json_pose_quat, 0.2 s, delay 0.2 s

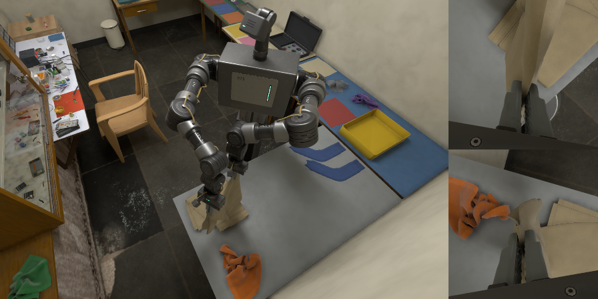R 676 -55 1094, 31 0 -95, -26 -96 -8, 6. L 476 4 1095, 12 2 -99, -27 -96 -5, 6. Base. Camera 961 83 2038, -55 -15 -83, -27 96 1
{"right": {"position": [0.676, -0.055, 1.094], "rotation": [0.021, -0.978, 0.139, -0.157], "gripper": 0.006}, "left": {"position": [0.476, 0.004, 1.095], "rotation": [0.016, -0.989, 0.136, -0.058], "gripper": 0.006}, "base": [0.000, 0.000, 0.000]}

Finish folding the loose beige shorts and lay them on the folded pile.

{"right": {"position": [0.690, -0.051, 1.086], "rotation": [0.037, -0.959, 0.225, -0.169], "gripper": 0.005}, "left": {"position": [0.503, 0.041, 1.087], "rotation": [0.026, -0.974, 0.218, -0.064], "gripper": 0.004}}
